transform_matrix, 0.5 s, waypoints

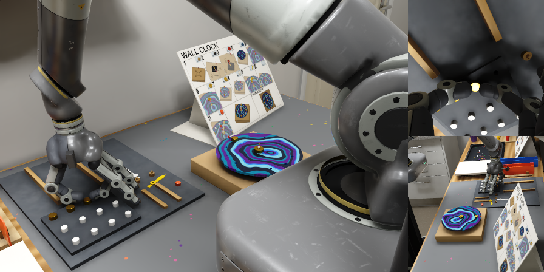R 608 158 26, -2 -5 -100, -46 -89 5, 10, tips 0 -18 158, 30 105 171, 0 15 160, -30 105 171. Base. Camera -107 379 529, 71 -55 -44, -62 -79 -1
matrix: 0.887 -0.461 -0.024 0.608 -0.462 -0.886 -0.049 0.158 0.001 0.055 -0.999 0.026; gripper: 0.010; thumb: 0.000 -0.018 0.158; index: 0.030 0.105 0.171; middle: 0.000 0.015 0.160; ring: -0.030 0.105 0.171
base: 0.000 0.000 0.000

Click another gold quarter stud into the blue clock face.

matrix: 0.893 -0.449 -0.024 0.604 -0.450 -0.892 -0.049 0.148 0.001 0.055 -0.998 0.049; gripper: 0.000; thumb: 0.000 -0.014 0.156; index: 0.030 0.095 0.176; middle: 0.000 0.010 0.158; ring: -0.030 0.098 0.175
